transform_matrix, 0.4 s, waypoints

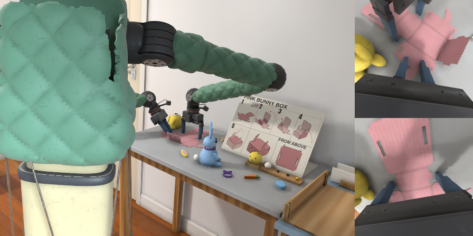R 688 -420 12, 0 0 -100, -67 -74 0, 107. L 684 -300 17, -17 -59 -79, -96 28 0, 30. Camera -1146 -321 707, 95 -1 -32, 1 -100 6
right matrix: 0.744 -0.668 0.003 0.688 -0.668 -0.744 -0.003 -0.420 0.004 0.000 -1.000 0.012; gripper: 0.107
left matrix: -0.223 -0.959 -0.174 0.684 -0.754 0.283 -0.593 -0.300 0.618 -0.001 -0.786 0.017; gripper: 0.030

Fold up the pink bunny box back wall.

right matrix: 0.744 -0.668 0.004 0.687 -0.668 -0.744 -0.001 -0.421 0.003 -0.002 -1.000 0.009; gripper: 0.065
left matrix: -0.224 -0.958 -0.177 0.683 -0.759 0.286 -0.585 -0.300 0.611 0.003 -0.791 0.012
